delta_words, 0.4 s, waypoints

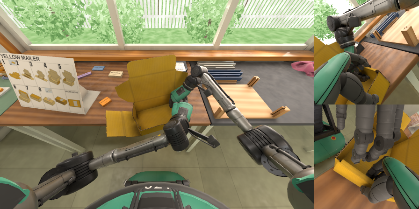R 126 483 358, 17 98 5, -93 18 -33, 13, tips 14 35 123, 16 62 124, 4 63 124, -12 62 120, -27 62 109. L 125 417 258, 13 94 33, -34 35 -87, 73, tips 15 -3 124, 21 -91 126, 4 -90 125, -13 -91 122, -27 -93 108. Base. Head 0 45. Camera 1301, 0 79 62, 100 0 0

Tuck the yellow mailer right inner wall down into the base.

R left 1 down 8 away 1 tipaway 1 cw 1 tipright 2 close 2t500499500i500500500m500500500l500500500 L away 1 close 1t500500500i500500500m500500500r500500500l500501500 B500500500
